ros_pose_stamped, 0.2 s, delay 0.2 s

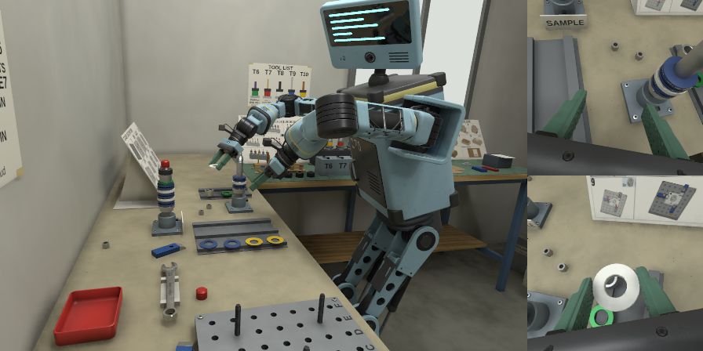R 636 -185 128, 62 35 -70, 49 -87 0, 51. L 498 67 126, 69 -17 -71, -23 -97 0, 67. Base. Camera 619 1209 463, -13 -96 -26, -99 12 4
right_pose: {position: {x: 0.6358, y: -0.1848, z: 0.1282}, orientation: {x: -0.893, y: -0.232, z: -0.373, w: 0.098}}
right_gripper: {position: 0.0511}
left_pose: {position: {x: 0.4982, y: 0.0673, z: 0.1256}, orientation: {x: 0.917, y: -0.109, z: 0.380, w: 0.046}}
left_gripper: {position: 0.0671}
base: {forward: 0.0000, left: 0.0000, turn_left: 0.000}

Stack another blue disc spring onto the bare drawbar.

right_pose: {position: {x: 0.5938, y: -0.1352, z: 0.1961}, orientation: {x: -0.893, y: -0.232, z: -0.373, w: 0.099}}
right_gripper: {position: 0.0374}
left_pose: {position: {x: 0.5051, y: 0.1591, z: 0.1001}, orientation: {x: 0.918, y: -0.109, z: 0.380, w: 0.045}}
base: {forward: 0.0002, left: 0.0000, turn_left: 0.000}
